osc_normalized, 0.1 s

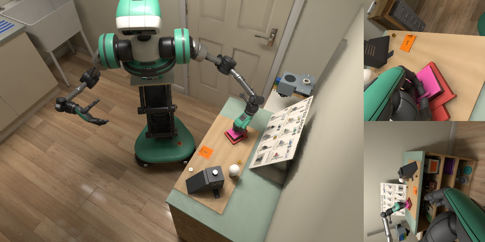R 346 -250 1103, -22 96 16, 71 27 -65, 96, tips 15 -12 123, 21 106 124, 4 106 125, -13 107 122, -28 104 102. L 389 515 897, 5 19 -98, -46 88 14, 0, tips 17 -38 106, 19 -56 107, 6 -45 63, -10 -42 56, -22 -42 51. Base. Camera 1150 178 2064, -59 0 -81, 5 100 -4

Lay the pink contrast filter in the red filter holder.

[0.000, 0.000, 0.000, 0.000, 0.000, 0.000, -1.00, 0.000, 0.000, 0.000, 0.000, 0.000, 0.000, 0.000, 0.000, 0.000, 0.000, 0.000, 0.000, 0.000, 0.000, 0.000, 0.008, 0.009, -0.024, 0.000, 0.000, -0.008, 1.00, 0.000, 0.000, 0.000, 0.000, 0.000, 0.000, 0.000, 0.000, 0.000, 0.000, 0.000, 0.000, 0.000, 0.000, 0.000, 0.000, 0.000, 0.000]
